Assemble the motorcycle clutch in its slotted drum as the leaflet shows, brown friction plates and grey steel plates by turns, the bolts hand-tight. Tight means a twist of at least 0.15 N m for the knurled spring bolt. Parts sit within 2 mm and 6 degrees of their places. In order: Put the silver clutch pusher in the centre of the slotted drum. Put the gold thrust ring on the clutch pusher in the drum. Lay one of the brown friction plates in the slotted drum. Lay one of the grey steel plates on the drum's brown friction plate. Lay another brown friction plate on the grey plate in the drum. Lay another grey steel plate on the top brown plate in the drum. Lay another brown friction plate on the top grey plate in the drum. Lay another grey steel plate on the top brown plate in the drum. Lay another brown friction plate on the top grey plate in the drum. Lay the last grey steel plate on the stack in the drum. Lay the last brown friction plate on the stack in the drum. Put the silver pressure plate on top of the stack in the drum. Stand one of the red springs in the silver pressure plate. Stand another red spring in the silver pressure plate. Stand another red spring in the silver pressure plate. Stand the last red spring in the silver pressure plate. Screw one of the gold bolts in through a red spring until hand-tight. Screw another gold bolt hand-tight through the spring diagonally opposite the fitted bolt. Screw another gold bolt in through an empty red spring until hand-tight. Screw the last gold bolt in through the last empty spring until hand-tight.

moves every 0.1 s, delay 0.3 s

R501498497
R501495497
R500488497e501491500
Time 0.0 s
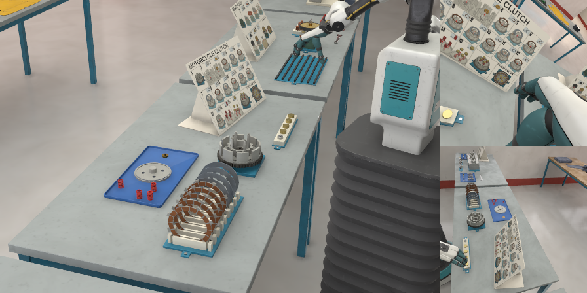C527 R585695825500600500417500555096t515488623i521606624m504606625r487607622l472604602e657604767

R500479497e500482499
R500472497e499475499
R501473497e498476499
R501479497e498479500
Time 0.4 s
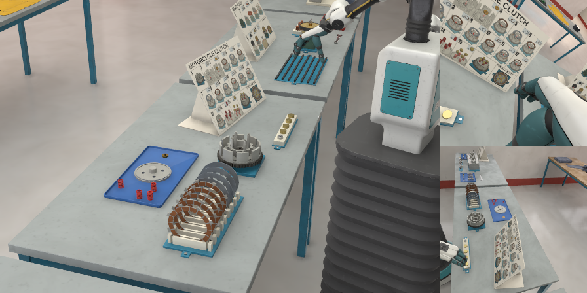C527 R585693825500600500417500555096t515488623i521606624m504606625r487607622l472604602e657602766

R501484497e498482502
R500490498e498488503
R500495498
hold
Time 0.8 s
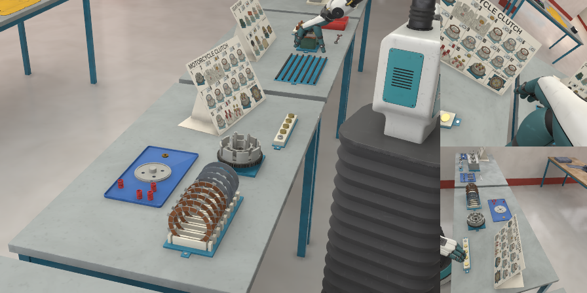C527 R585683825500600500417500555096t515488623i521606624m504606625r487607622l472604602e656593766

hold
hold
hold
hold
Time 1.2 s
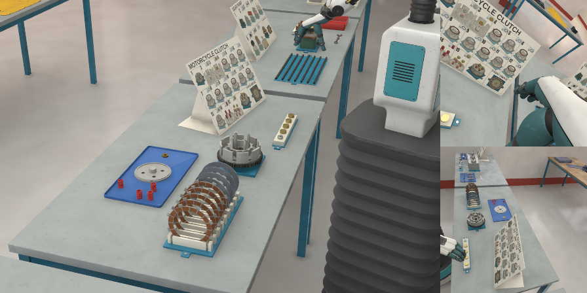C527 R585682825500600500417500555096t515488623i521606624m504606625r487607622l472604602e654589766

R502499497
R505501497
R508503496500500499500
R511506496499500498500
R514509496499500498500
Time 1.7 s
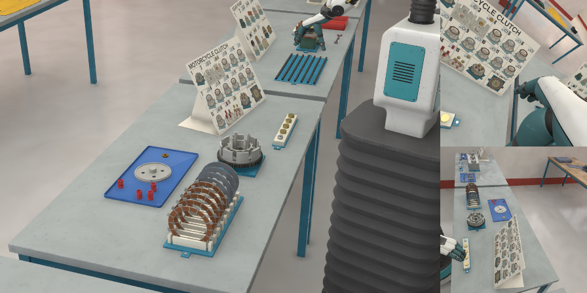C527 R585682825500600500417500555096t515488623i521606624m504606625r487607622l472604602e655589766

R517511495498500497500
R520514494498500497500
R521515493498500496500
R523518492498500496500
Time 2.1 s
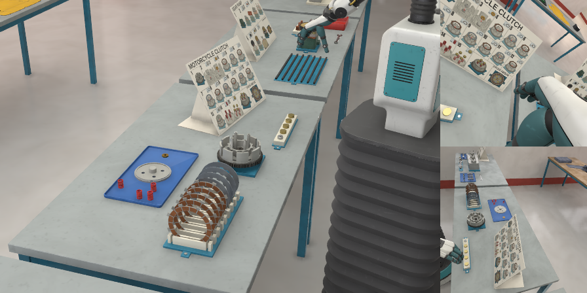C527 R589685825502600499417502555096t515488623i521606624m504606625r487607622l472604602e659592767

R524520491498500496500
R526523489498500496500
R526525488498500496500
R525525487499500496500
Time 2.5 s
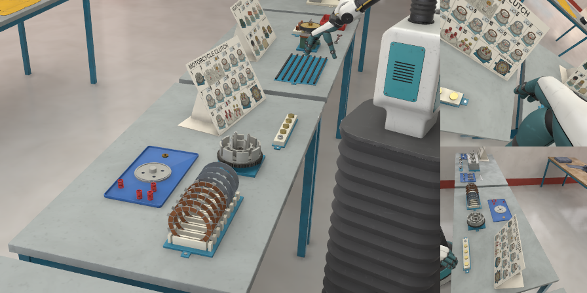C527 R597692824507600496417508555096t515488623i521606624m504606625r487607622l472604602e666597768

R524527486499500495500
R523528485499500495500
R522528483499500496500
R519528482500501497500
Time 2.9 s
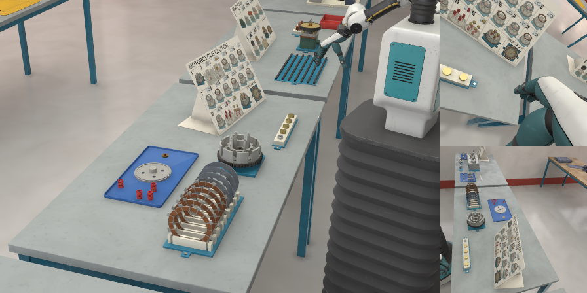C527 R607702820512599493417514555096t515488623i521606624m504606625r487607622l472604602e678609769

R517528480501501497500e526544488
R514527480502501497500e522543486
R511525479502502497500e521546483
R508524479503503498500e518548481
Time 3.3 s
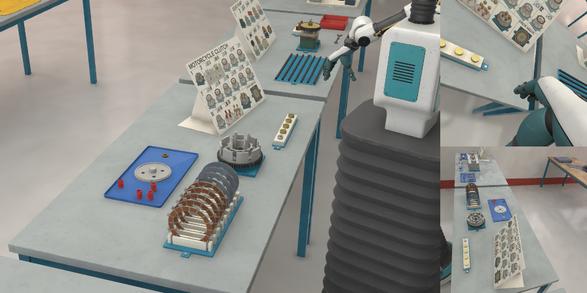C527 R616713814517598492419519555096t515488623i521606624m504606625r487607622l472604602e689624767

R505522479504503499500e515549478
R502519479504504499500e512549476
R499517479505505500500e509549473
R497514479505506500500e505549471
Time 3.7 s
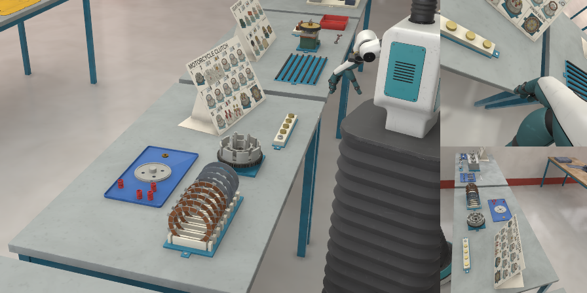C527 R621724807521598494421520558096t515488623i521606624m504606625r487607622l472604602e697642761

R496511480505507500500e501547470
R494508480505508501500e498545469
R493506481506509501500e495543468
R493504481506509501500
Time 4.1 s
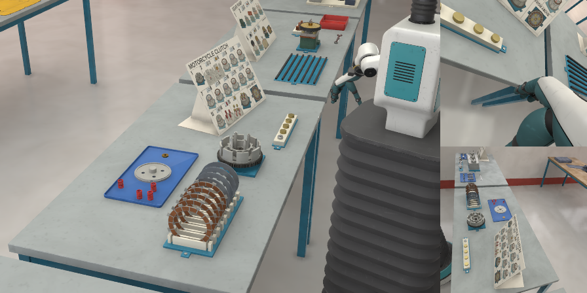C527 R622732799521598499425516564096t515488623i521606624m504606625r487607622l472604602e701661750

R493501482505510501500
R493498482505511502500
R494497483505511502500
R494495483505512502500
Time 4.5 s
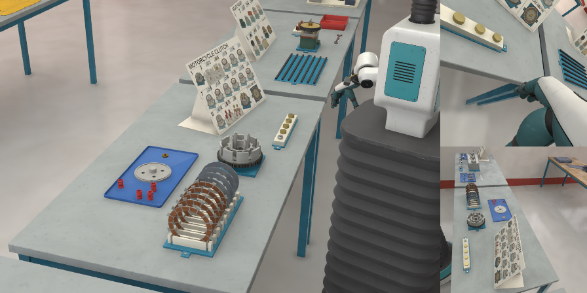C527 R620734792519598504433510573096t515488623i521606624m504606625r487607622l472604602e699678737

R495494484504512501500
R496493484503512501500
R497493486502511501500
R498493487502510502500
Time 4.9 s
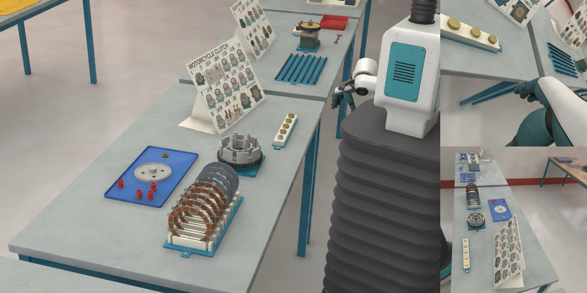C527 R618734785517598508445503583096t515488623i521606624m504606625r487607622l472604602e694691725

R498493487502510501500
R499494488502509501500
R499494489501508501500
R499494490501507501500
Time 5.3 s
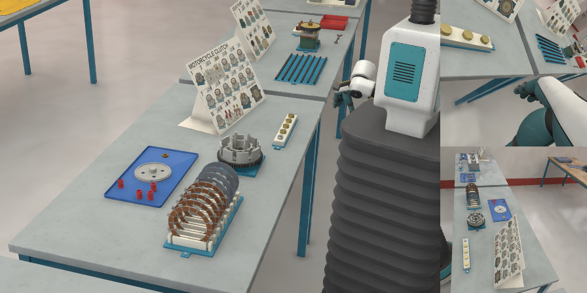C527 R617731780516598509458499591096t515488623i521606624m504606625r487607622l472604602e687699714

R499495492501506501500
R500496494501505500500
R500497495500504500500
hold
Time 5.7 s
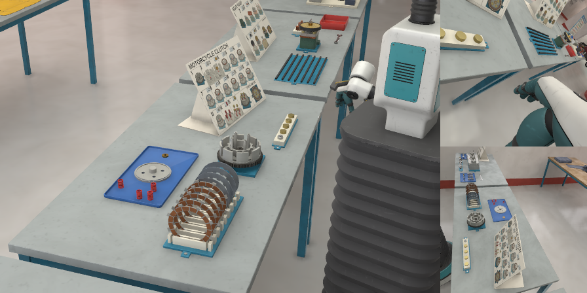C527 R617729776515598509469496595096t515488623i521606624m504606625r487607622l472604602e682703706

hold
hold
hold
hold
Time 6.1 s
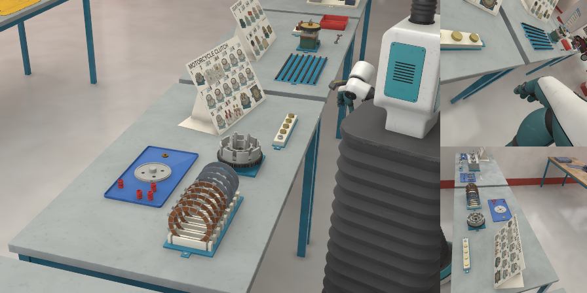C527 R617728774515598508474496597096t515488623i521606624m504606625r487607622l472604602e680705703

R498498499
R498497499
hold
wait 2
Rm500499500
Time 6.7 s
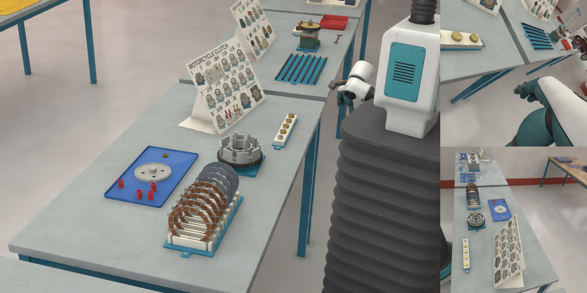C527 R617728774515598508474496597096t515488623i521606624m504606625r487607622l472604602e679705703

Ri498500500m500485500r500492501l500499501
Ri496500500m500453485r500462496l502480507
Ri495500500m501444465r502437471l505448499
Rm502457453r502445450l507437472
Ri498500500m502481463r502472451l505457452
Rr501495472
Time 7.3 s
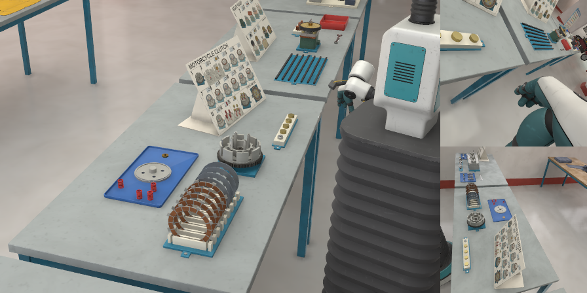C527 R617728774515598508474496597087t515488623i518605624m504574619r487582621l473593607e679705703

Rl500500481
Rr500501497
Rr500500498l501500498 B500499502
B500497509
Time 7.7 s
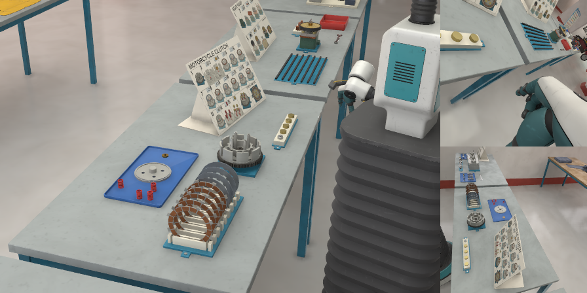C527 R617728774515598508474496597071t515488623i516605624m506544575r490540569l478539563e679705703

B501495518
B501492527
B501488536
B502485546
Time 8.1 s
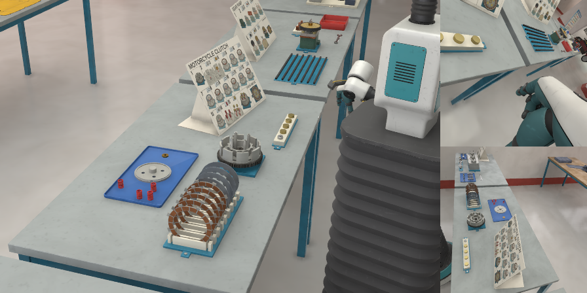C527 R615728774515598509472496596072t515488623i516605624m506543575r490540566l479539560e679705704

B503483554
B503481560
B503479567
B503478572
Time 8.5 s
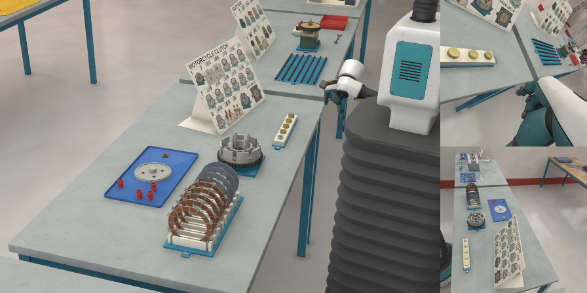C527 R603728776514598510461496592072t515488623i516605624m506543575r490540566l479539560e676705714

B504476576
B504475579
B504475580
B504474582
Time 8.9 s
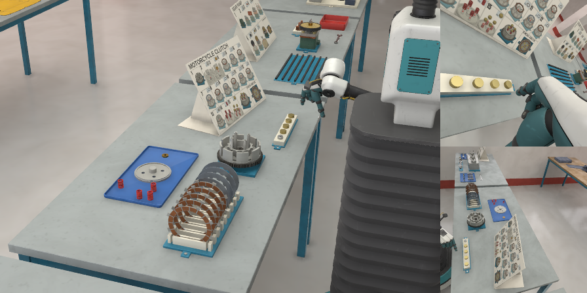C527 R582728777512598513443496582072t515488623i516605624m506543575r490540566l479539560e666705730

B505474582
B504475579
B504476576
B504478572
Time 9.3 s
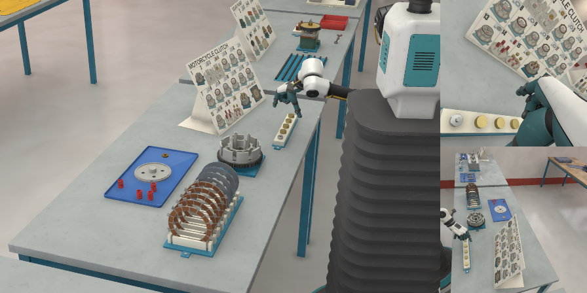C527 R558728772508598515425496566072t515488623i516605624m506543575r490540566l479539560e651705746

B504479568
B503481562
B502483554
R500499498 B502485547
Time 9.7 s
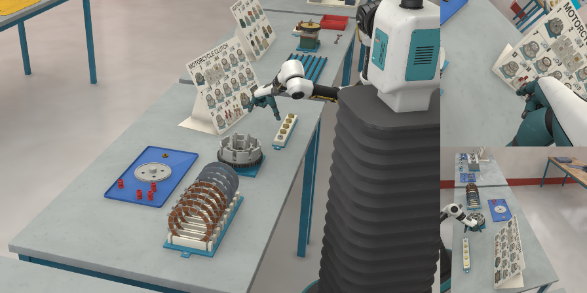C527 R536728763505598517412496548072t515488623i516605624m506543575r490540566l479539560e632705758

B501488538
B501491529
B501494520
B501497510
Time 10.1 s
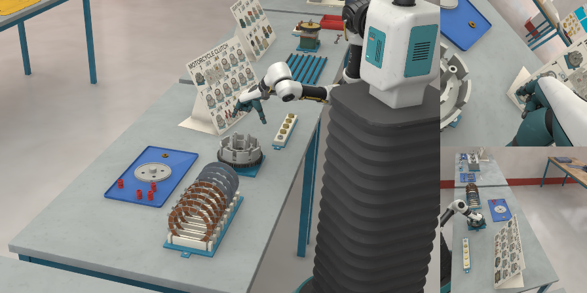C527 R523728753502598517406496533072t515488623i516605624m506543575r490540566l479539560e618705764

hold
hold
hold
hold
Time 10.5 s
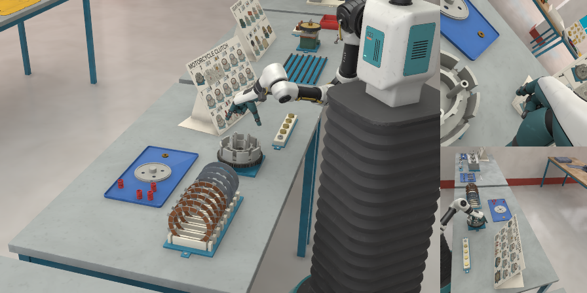C527 R519728749501598517404496528072t515488623i516605624m506543575r490540566l479539560e612705765

hold
hold
hold
R501497499t500501500i500499500
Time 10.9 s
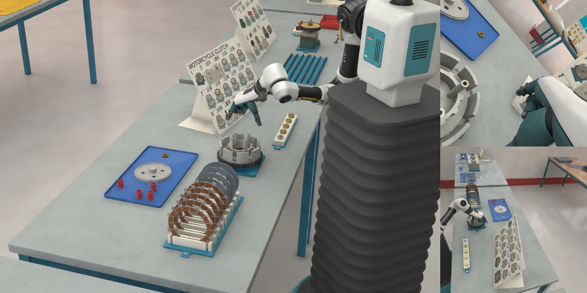C527 R519728749501598517404496529072t515488623i516605624m506543575r490540566l479539560e612705765

R503487500501500500500t500512501i500489501
R507477502503500501500
R516476506506500503500t500515501i500485501
R527483510509501504500t500513500i500486500
R539494514512501504500t500514500i500486500
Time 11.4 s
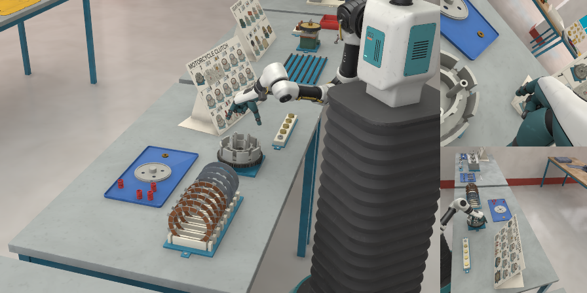C527 R520727750501598518404496529067t515491624i516602625m506543575r490540566l479539560e612705766

R547503517512501505500t500513500i500488500
R551514517t500512500i500487500
R551523514500500500500t500510500i499490500
R544530509492499496500t500508500i500496500
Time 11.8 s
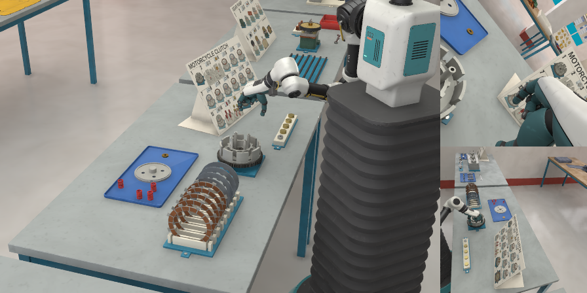C527 R529720754496596528405488528040t515509624i516583625m506543575r490540566l479539560e622704765

R534532504487499494500t500502500i500497500
R522528501488499495500t500502500
R513522499492500496500t500505499i500492499m500500499r500500499l500500499
R506512498496500498500t500501500i499500500m500501500r501500500
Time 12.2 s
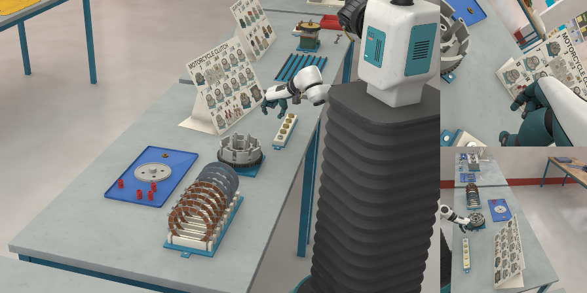C527 R548728760495595530405487528021t515521624i515571625m506543575r490540566l479539560e646692771

Rt501510498i501491498m500500498r500500499l500501498
Rt500499500i500503500m500500501r500500501l500501500
Rl500500501
Rt499495501i499505501m500500501
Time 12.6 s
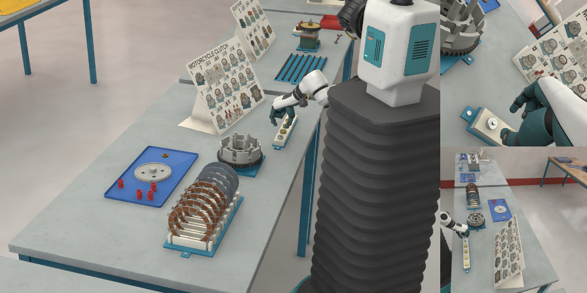C527 R555737761501598518404495529015t515525624i515567625m506543574r490540566l479539559e650684780

hold
Rr500500499
hold
hold
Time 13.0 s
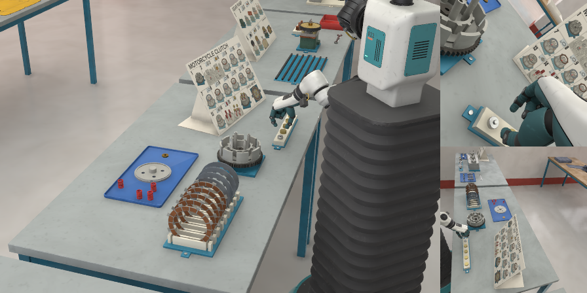C527 R555738761501598518404495528017t515525624i515569625m506543575r490540567l478539560e650684780

hold
R499508498
R498517498
R498522498
R498519498
R499517498
R499514498
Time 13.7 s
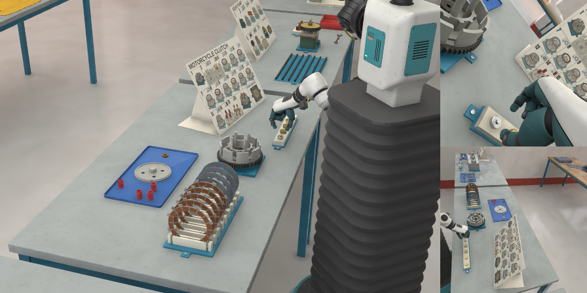C527 R555741761501598518404495528018t515524624i515569625m506543574r490540566l478539560e650685778

R499508498
hold
R500499499
hold
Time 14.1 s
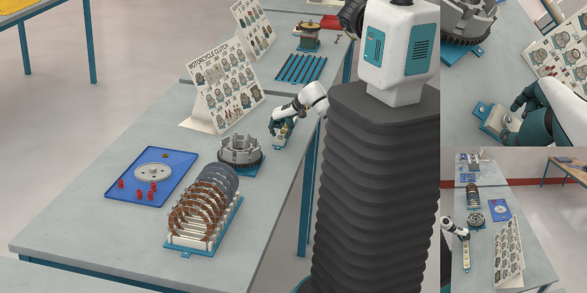C527 R554748760501598518404495528018t515524624i515569625m506543574r490540566l478539560e650687775

Rt501500500
Rt501505500i500496500
hold
Rt500505500i500496500
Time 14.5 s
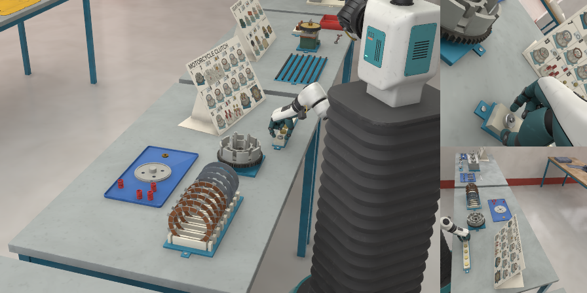C527 R554749760501598518404495528017t515524624i515569625m506543574r490540566l478539560e650687775

Rt500505500i500496500
R499500499t500505500i500496500
Rt500505500i500496500
Rt501505499i500496499l501500499
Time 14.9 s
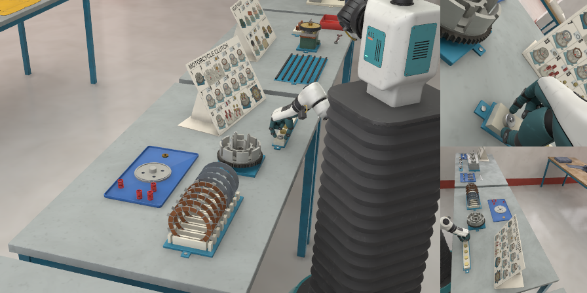C527 R555749760501598518404495528012t515527624i515566625m506543574r490540566l478539560e650687775

Rt502512497i502489497m500500497r500500498l501500498
Rt502519494i503483494r500500497l501500497
Ri503482494m500500497r500500497
Rm500500497r500500497l501500497
Rm500500497r500500497
Rm500500497r500500497l501500498
Rm500500497r500500497l500500498
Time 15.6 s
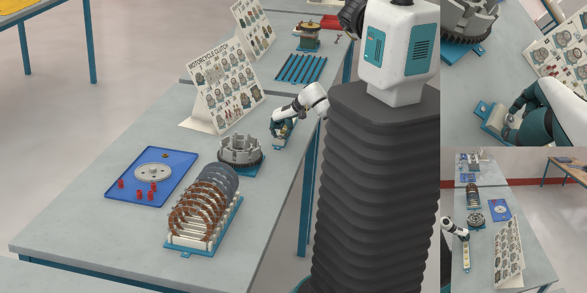C527 R555749760501598518404495529011t515528625i515564626m506543571r490540563l479539557e650687775

hold
Rm500500497r500501497l500500498
hold
R499500499m500500497l500501498
hold
R499499499m500501498r499501499l500501499
hold
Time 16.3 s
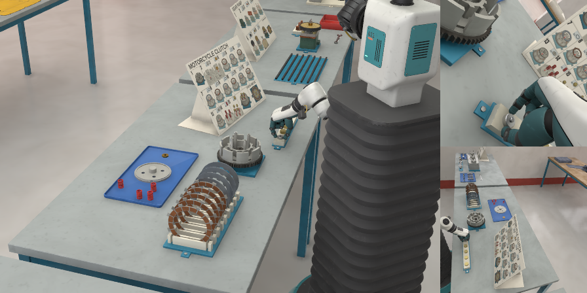C527 R555749760501598518404495529011t515528625i515564626m507544565r491540558l479539553e650687775

hold
Rt502518494i502484494r500502499l500501499
R499497499t502517495i502485495
R500489499500499500500t502515496i502487496
R499481499500498500500t501512497i501493498l500501500
R499479498501495500500t501506498i501496499
R498481497501492500500t500504499i500497499m500500501r500500501l500500501
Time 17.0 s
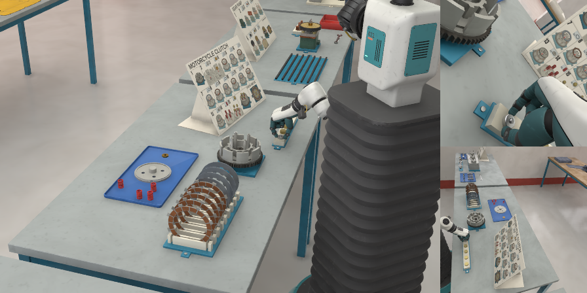C527 R555748760501598518404496529009t515529624i516560624m507544563r490543556l478541551e650687776

R494481495501487500500m500500502
R488478492501484500500r500499502l501499502
R478476487502482500500t500505499i501494499m500500502
R468474482503481500500
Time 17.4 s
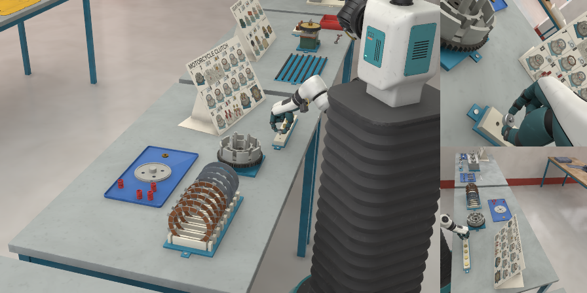C527 R554742760499598518403495522009t515529624i516562625m507545563r490543556l478542551e650684780

R459475477505483500500
R453477473505485500500
R453480469504485500500
R456481467504483500500
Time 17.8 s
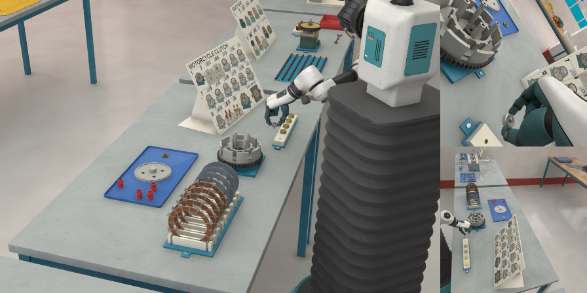C527 R546733756495598520400495499009t515529624i515562625m507544565r490542558l478541553e640682791

R464483468502481500500
R472485470500479500500
R481488473499479499500t500506499i501494498
R487490475498479499500t500507499i501493498
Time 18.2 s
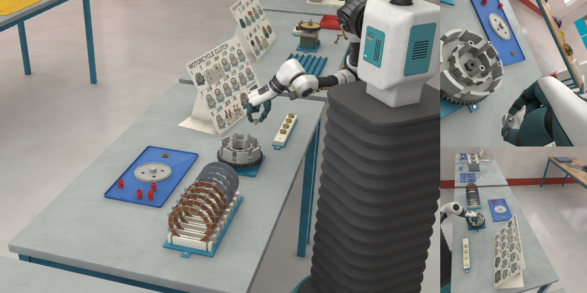C527 R529725746490596524403496478009t515529624i516562625m507544565r490542558l478541553e624697779

R492491476497480498500t500509498i501492497m500500499r500501499l500501499
R495492477497480498500t501510497i501491497m500500498
R496494478497480498500t501512497i501489497r500501498
R497496480497479498500i502488496m500501498l500500499
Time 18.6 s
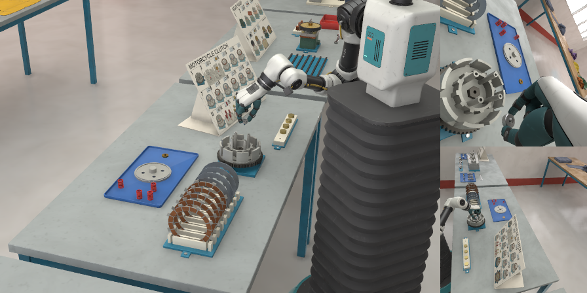C527 R520721735485597520413497451009t515529625i516562625m507544565r490542558l478541553e612700776

R497498482497479498500t501512497
R497500484498479499500
R498502486498479499500
R498504488498480499500
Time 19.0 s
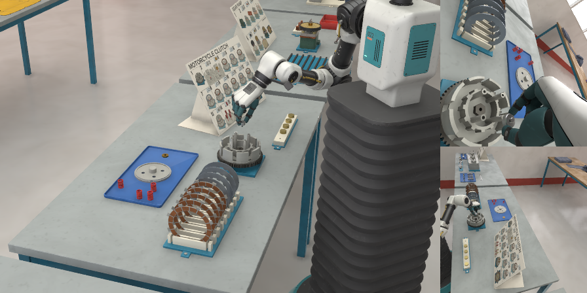C527 R518718727483598513429497429008t515530624i515561625m507545563r490543556l478542552e603697782

R499505492499481499500
R499506494499483499500
R499506496499486499500
R499505497499490500500t501508498i501493498
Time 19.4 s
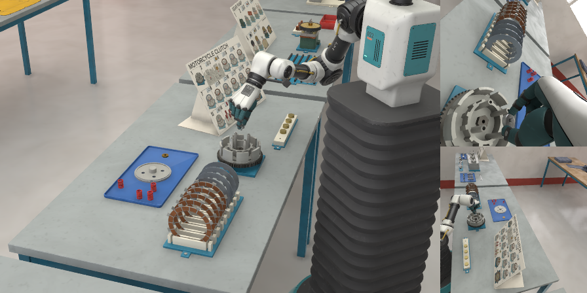C527 R517719722482598505452496412009t515529624i516561625m507545563r490543556l478542551e596692788

R500502498t500505499i500496499m500500501
R501500499500498500500m500499502r500499501l501500501
Rr500499502
Rm500499502l501499502
